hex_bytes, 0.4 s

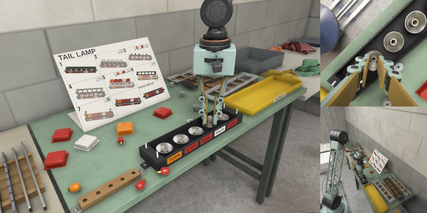R 153 390 654, 0 100 0, -97 0 23, 20. Base. Camera 444, -2 46 89, 100 5 0

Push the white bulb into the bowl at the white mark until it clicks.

800801771800800800EE8800800800
